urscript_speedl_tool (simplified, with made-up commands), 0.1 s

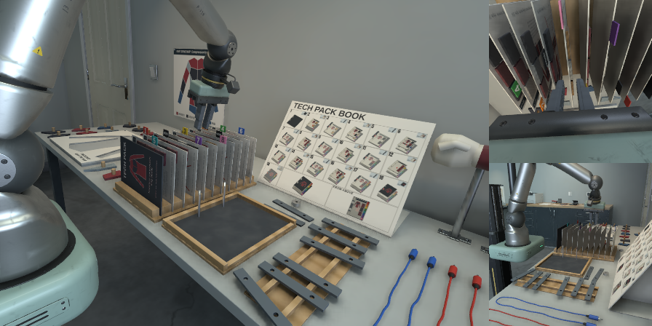R -111 158 775, -22 96 14, -68 -5 -74, 19. Camera 349, 3 33 95, 100 -8 0

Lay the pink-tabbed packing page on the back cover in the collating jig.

speedl(in_tool([0.034, 0.007, 0.133, 0.00, 0.00, 0.00]), a=5)
rq_move(211)
